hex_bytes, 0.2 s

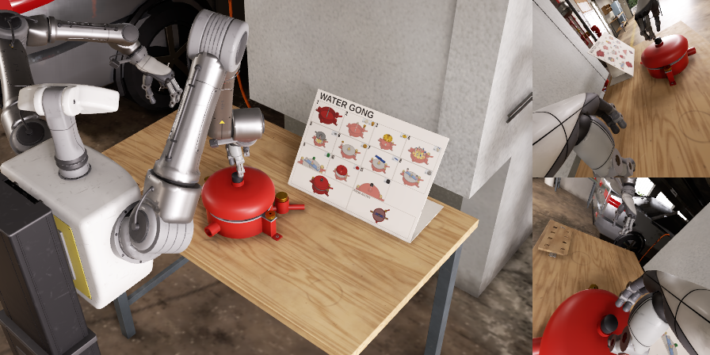R -116 1092 1433, 0 100 0, -23 0 97, 46, tips 13 19 134, 26 81 136, 7 82 135, -11 43 71. L -364 1096 1787, 0 100 0, -98 0 21, 49, tips 13 -18 134, 25 -84 135, 7 -83 135, -11 -43 71. Base. Camera 1273, -2 62 78, 100 3 0

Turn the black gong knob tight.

70B71D6B68008008008E580080080080080080080080080080080080080080580080080080086D800800800800800800800800800800800800800800800
